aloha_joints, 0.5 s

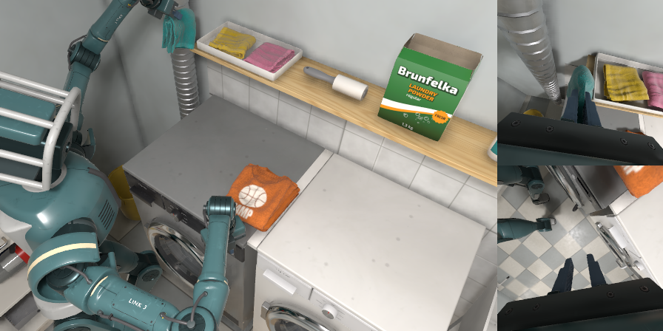R joints 99 51 -97 117 -85 88 -30, 401 -192 1015, 0 -1 -100, 99 10 0, 26. L joints 121 67 -74 79 -117 100 31, 497 549 1344, 60 37 -71, 53 -85 0, 10. Torso joints 426. Base. Camera 254 -721 1998, 25 62 -75, 93 -37 1
[2.105, 1.173, -1.290, 1.372, -2.039, 1.745, 0.549, 0.09, 1.731, 0.882, -1.685, 2.041, -1.483, 1.538, -0.520, 0.24, 0.426, 0.000, 0.000, 0.000]

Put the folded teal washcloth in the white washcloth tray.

[2.141, 1.285, -1.266, 1.423, -2.074, 1.811, 0.516, 0.06, 1.731, 0.882, -1.685, 2.040, -1.483, 1.539, -0.520, 0.24, 0.426, 0.001, -0.002, -0.080]
